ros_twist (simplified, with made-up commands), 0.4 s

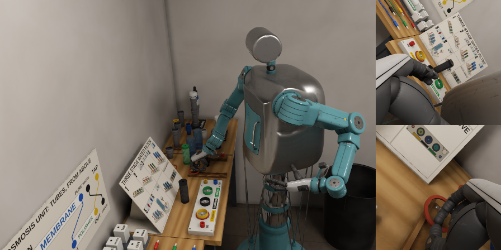R 360 -202 25, 0 0 -100, 94 -35 0, 0, tips 18 36 107, 19 52 108, 7 44 65. L 63 203 218, 24 -97 3, -91 -22 34, 96, tips 15 12 123, 21 -106 124, 4 -106 125. Base. Camera 556 1287 1017, -10 -90 -42, -98 15 -9

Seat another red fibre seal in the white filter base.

right_twist: {linear: {x: -0.002, y: 0.082, z: 0.064}, angular: {x: 0.00, y: 0.00, z: 0.09}}
right_gripper: {position: 0.000}
right_thumb: {thumb_x: 0.000, thumb_y: 0.000, thumb_z: 0.000}
right_index: {index_x: 0.000, index_y: 0.000, index_z: 0.000}
right_middle: {middle_x: 0.000, middle_y: 0.000, middle_z: 0.000}
left_twist: {linear: {x: 0.000, y: 0.000, z: 0.000}, angular: {x: 0.00, y: 0.00, z: 0.00}}
left_gripper: {position: 0.096}
left_thumb: {thumb_x: 0.000, thumb_y: 0.000, thumb_z: 0.000}
left_index: {index_x: 0.000, index_y: 0.000, index_z: 0.000}
left_middle: {middle_x: 0.000, middle_y: 0.000, middle_z: 0.000}
cmd_vel: {linear: {x: 0.000, y: 0.000}, angular: {z: 0.000}}
